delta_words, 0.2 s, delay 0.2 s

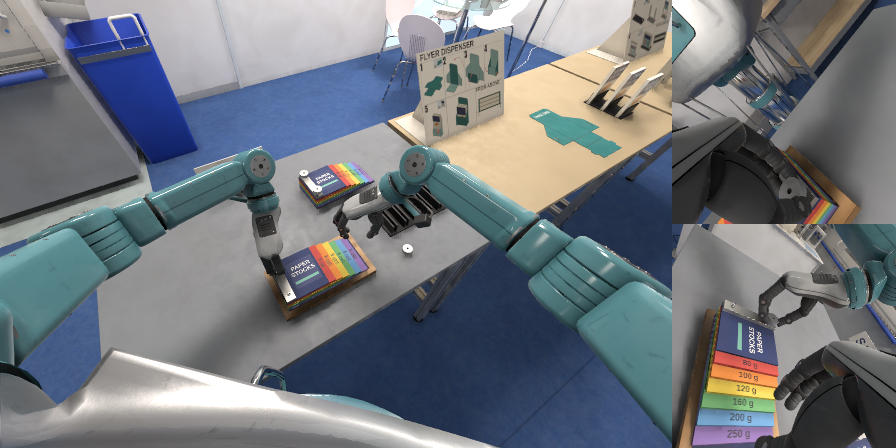R 51 520 372, 0 100 0, -100 0 9, 39, tips 15 20 124, 21 74 126, 4 74 125. L -142 558 317, 1 100 0, -31 0 95, 17, tips 19 -31 123, 21 -65 125, 3 -61 124. Base. Camera 637, 0 79 61, 100 0 0

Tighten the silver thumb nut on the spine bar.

R right 0 open 1t500500500m500501500 L up 1 near 1 ccw 7 open 5t500503500i500497500m500496500 B500500500
